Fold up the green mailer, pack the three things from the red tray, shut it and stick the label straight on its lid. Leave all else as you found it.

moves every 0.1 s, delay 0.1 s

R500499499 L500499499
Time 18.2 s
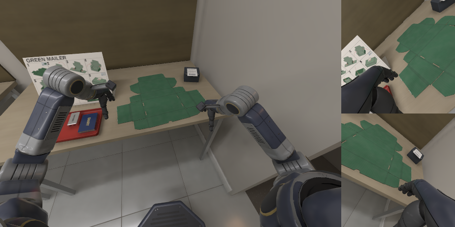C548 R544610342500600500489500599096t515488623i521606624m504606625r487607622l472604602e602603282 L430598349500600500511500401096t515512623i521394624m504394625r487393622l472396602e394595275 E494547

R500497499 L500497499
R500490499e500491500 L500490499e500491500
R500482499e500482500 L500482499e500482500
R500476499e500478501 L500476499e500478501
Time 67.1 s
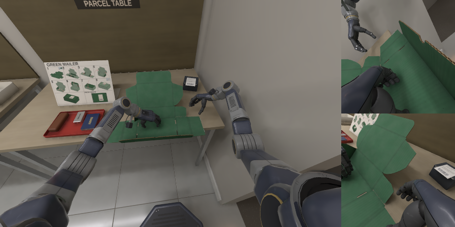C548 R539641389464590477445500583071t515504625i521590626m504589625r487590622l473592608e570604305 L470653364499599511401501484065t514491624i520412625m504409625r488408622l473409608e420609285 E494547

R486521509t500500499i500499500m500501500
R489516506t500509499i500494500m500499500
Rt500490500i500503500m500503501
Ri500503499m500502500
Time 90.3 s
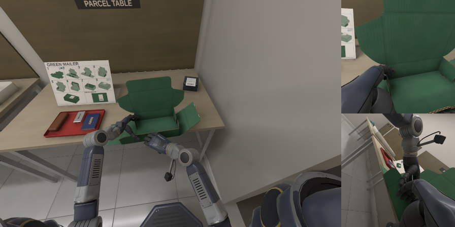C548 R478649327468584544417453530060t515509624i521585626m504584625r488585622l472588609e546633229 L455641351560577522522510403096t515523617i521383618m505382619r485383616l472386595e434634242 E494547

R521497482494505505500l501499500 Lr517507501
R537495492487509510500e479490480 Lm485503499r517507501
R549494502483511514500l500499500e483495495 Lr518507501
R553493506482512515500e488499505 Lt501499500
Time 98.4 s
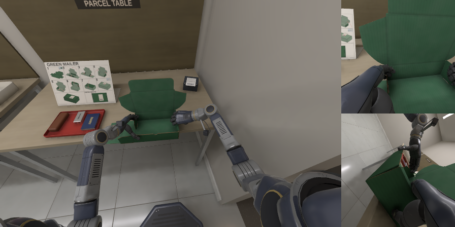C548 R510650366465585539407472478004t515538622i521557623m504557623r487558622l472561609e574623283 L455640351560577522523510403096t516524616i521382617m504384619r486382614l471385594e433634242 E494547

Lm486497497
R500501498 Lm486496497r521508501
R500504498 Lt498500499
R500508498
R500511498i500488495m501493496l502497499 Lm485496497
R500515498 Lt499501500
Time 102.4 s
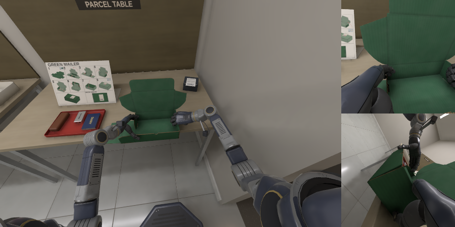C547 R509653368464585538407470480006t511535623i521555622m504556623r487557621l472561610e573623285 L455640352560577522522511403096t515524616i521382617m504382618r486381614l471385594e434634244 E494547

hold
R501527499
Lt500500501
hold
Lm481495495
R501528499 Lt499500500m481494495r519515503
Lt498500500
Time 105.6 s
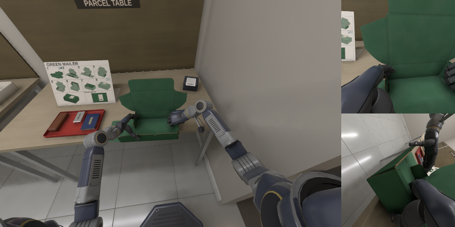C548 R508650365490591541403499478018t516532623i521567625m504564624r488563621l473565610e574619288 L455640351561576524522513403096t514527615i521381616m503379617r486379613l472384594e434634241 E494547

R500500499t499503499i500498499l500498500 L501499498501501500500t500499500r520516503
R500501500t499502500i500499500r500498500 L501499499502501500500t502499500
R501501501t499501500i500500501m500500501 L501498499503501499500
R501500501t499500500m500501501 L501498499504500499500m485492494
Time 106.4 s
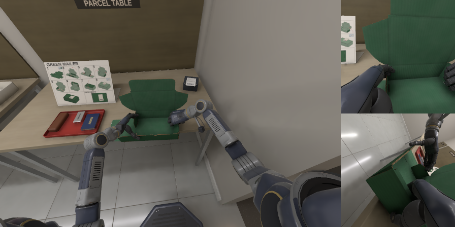C548 R509651366490591541403499478021t515530624i521567625m504563625r488560621l473563610e574619288 L455639352560575528522518404096t516526615i521381616m503380617r489380613l472384594e436635239 E494547

Lm486492494
L500500499500501500500r516516504
L500499500499501500500t499500500
L501499501498501500500
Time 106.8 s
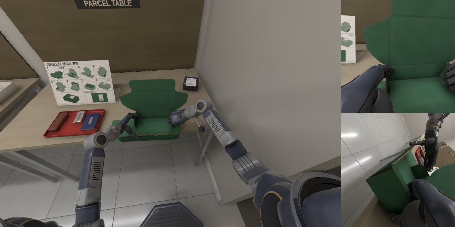C548 R509651366490591541403499478022t515529624i521567625m504563625r488560621l473563610e574619288 L455639352561575527522517404096t516526615i521381616m503380617r489380613l472384594e435635240 E494547

L501499501498500500500
L500499501498500499500t499500500m486492495r515515504
L500498501497501499500
Rt499501500 L500498501497501500500m487492495
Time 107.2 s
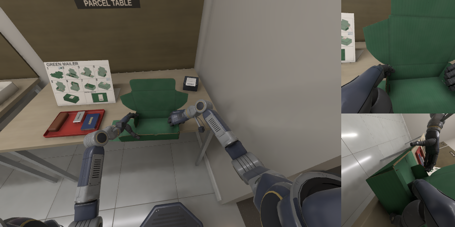C548 R509651366490591541403499478022t515528624i521568625m504564625r488560621l473563610e574619288 L455639352561575524522513403096t515526615i521381616m503380617r489380613l472384594e433634242 E494547

L500499502498500500500
L500499501498500500500r514515504
L500499500m487492495
Lr514515505
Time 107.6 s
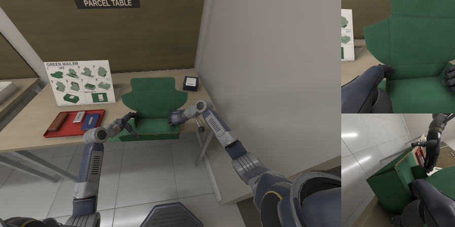C548 R509651366490591541403499478023t515527625i521568625m504564625r488560621l473563610e574619288 L455639353561577521521510403096t515526615i521381616m503380617r489380613l472384594e431633245 E494547

Lr513515505
hold
R501500499500500501500t500507499i500499500m500499500 L500499499500500499500
R504500498500503505500t501520494i500492498m501495498 Lm488492495
R506500496501505509500t503533486i499484495m501491496 L501499500r512515504
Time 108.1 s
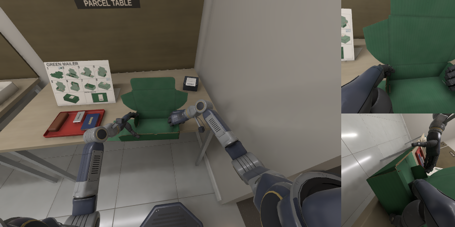C548 R509651366489590541402498478021t515529624i521568625m504563625r488560621l473563610e574620286 L455639353561576521522509403096t515526615i521381616m503380617r489380613l472384594e431633245 E494547

R504499497501504508500t505538480i499479492m501488494 L501499500499500500500
R502499499501502506500t503528485m500490496
R501500500501500505500t503528485i500483493m500488495r500498500l500498500
R501499500501500506500i499482493m500487495l500497500 Lr511514504
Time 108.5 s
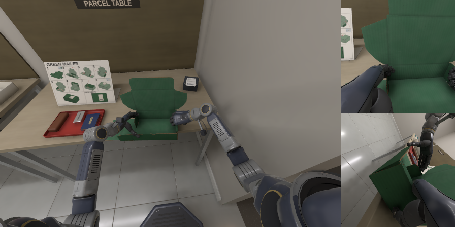C548 R511651365481588543402487483003t516541621i521560623m504559624r488560621l473563610e574623282 L455639354561577520522509403096t514526615i521381616m503379617r489380613l472384594e430633245 E494547

R501498500501500506500t504530484i499482493r500497500l500497500 Lm489493495
R502499499500499507500t504531483m501487494r501495498
R501499499500499508500r501494498l500496499
R501498499499499510500 Lr510514504
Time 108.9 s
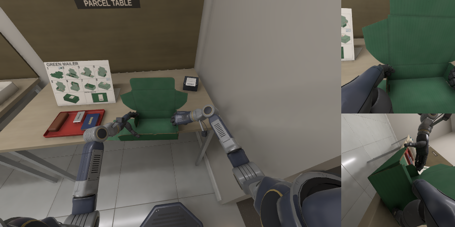C548 R511651366475587543403480484003t515540622i521558623m505558624r488558621l473561610e574624280 L455639354561577521522509403096t515526615i521381616m504380617r489380613l472384594e431633245 E494547

R501497498499499511500 Lr510513504
R501496498500499510500t505534481i499487494m499490494l501497499 Lr509513504
R500497498500498508500 Lt499500500
R500497498
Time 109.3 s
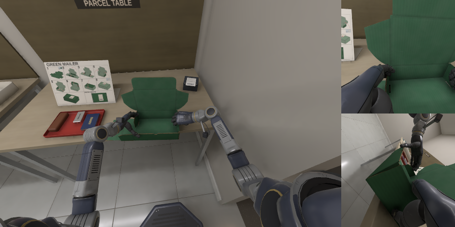C548 R511651366468585542405472486004t515537622i521556623m504556624r488558621l473561610e573625280 L455638353561577521522509403096t516526615i521381616m504380617r490380613l472384594e431633245 E494547

Ri500489496m501491496 Lr508513504
Lm489491495r508512504
R500498497
R500501497 Lt498500501r507512504
R500505497
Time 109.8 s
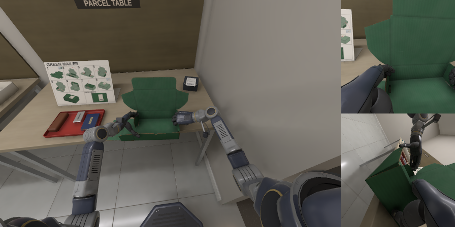C548 R511651366468585542405471486004t515537623i522556623m504556624r488558621l473561610e573625280 L455638354561577521522510403096t516526615i521381616m504380617r489380613l472384594e431633245 E494547

R500509497
R500512497 Lt496499500r506511504
R500516497 Lt497499500
R500518497t506537480i498486494m501492496r500495498l500496499
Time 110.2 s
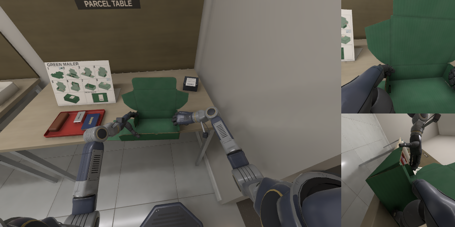C548 R511652367467585542405471486004t514537622i522556623m504556624r488558621l472561610e573625281 L455638354561577521522510403096t514527615i521381616m504380617r489380613l472384594e431633246 E494547

R500519497 Lt498499500m489491495r505511504
hold
hold
R500522498 Lt499499500
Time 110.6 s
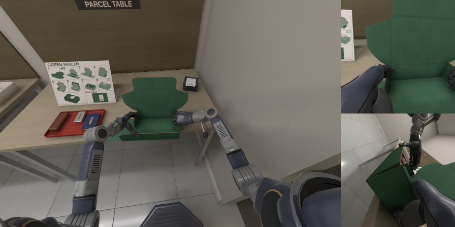C548 R511652368468585542405471486004t513537622i519556623m505556624r487558621l472562610e573625281 L455638354561577521521510403096t514526615i521381616m503380617r489380613l472384594e431633247 E494547

R500525498 Lr505511504
R500526498 Lt499499500m490491495
Lt499500499r504511505
hold
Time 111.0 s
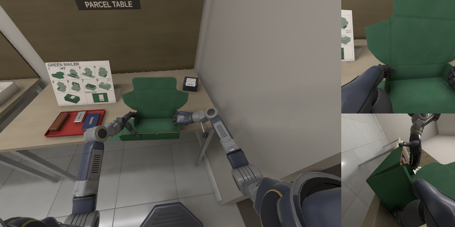C547 R511652368467585542405470487003t513538622i519556623m505556624r487558622l471562610e573625282 L455638355561577521521510403096t515525615i521381616m503380617r489379613l472384594e431633247 E494547

hold
R499527498
R499529498 Lt501500500
Lm491492495
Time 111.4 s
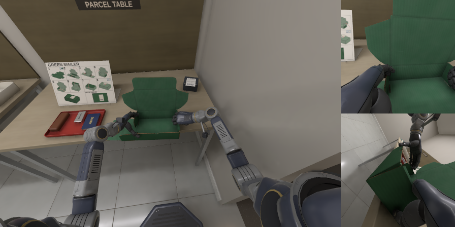C547 R511652368467585542405470487003t513538622i519556623m505556624r487558622l471562610e573625282 L455638355561577521521510403096t513526615i521381616m503379617r488379613l472384594e431633248 E494547

Lt502501500
Lm492492495r504512505
hold
hold
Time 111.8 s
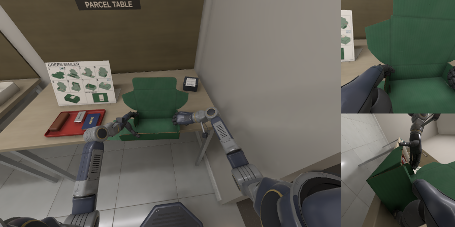C547 R511652368467585542405470487003t513538622i519556623m505557624r487558622l471562610e573625282 L455638355561577521521510403096t515526615i521381616m503380616r488379613l472384594e431633248 E494547

Rt507533483i501488495m500492496
R499529498t506529486i501491496m500494496r501495498
Rt506525489i501492497m500495497r501496499 Lm493491496r503511504
R499529498t506523491i501494498m500496498l501496499
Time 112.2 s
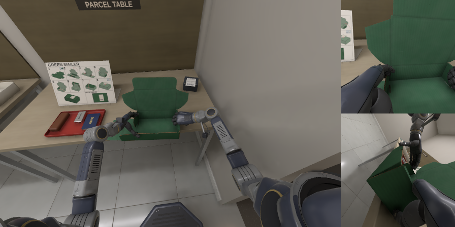C547 R511653368467585542406470487004t512537622i520556623m504557624r488559622l471562610e573625282 L455638355561577521521510403096t515527615i521381616m503380616r488379613l472384594e431633248 E494547

R499530498t505521492i501495498r500497499
Rt505520493 Lt500499501m493492496
R500530498t505519493i500496499m500497499
R500531498 Lm494492496
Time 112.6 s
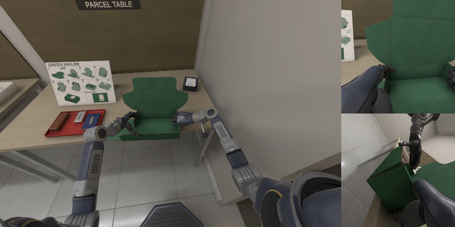C547 R511653368467584542406469487005t512537622i521556623m504557624r487558622l471562610e573625282 L455638355561577521521510403096t515526615i521381616m503380617r488380613l472384594e431633248 E494547

Rt505518494i500497499
R500530498
hold
hold
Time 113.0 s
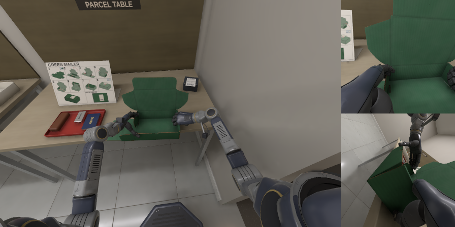C547 R511653368466585542406469487005t511536622i521556623m504557624r487558622l471562610e573625282 L455638355561576521521510403096t515526615i521381616m503380617r488380613l472384594e431633248 E494547

R502522496t506522491i499495498m500496498r501497499 L498491501i500509506m499506505r501511506l500508506
R503515494t506524491i499494498e501504493 L496478498i500512508m500511508r500512508l500511509
R503508493 L490472493499502501500i500513507m501512507r500511507l500511508
R503502493502497502500l502496499 L485471484501507503500i500515505m500513504r500512504l500511506
